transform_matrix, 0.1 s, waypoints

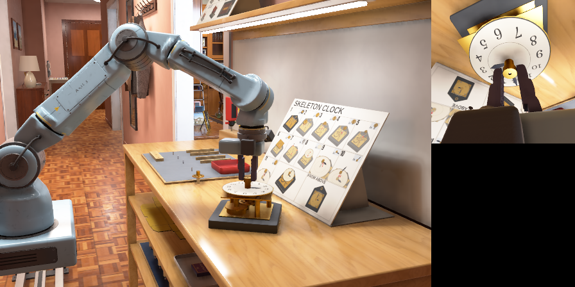R 593 -239 112, 1 0 -100, -78 62 -1, 19. Base. Camera 168 -1188 387, 33 93 -19, 94 -33 0
matrix: -0.625 -0.781 0.007 0.593 -0.781 0.625 -0.003 -0.239 -0.002 -0.007 -1.000 0.112; gripper: 0.019
base: 0.000 0.000 0.000

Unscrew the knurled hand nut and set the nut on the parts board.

matrix: -0.176 -0.984 0.007 0.594 -0.984 0.176 0.001 -0.236 -0.002 -0.007 -1.000 0.112; gripper: 0.000
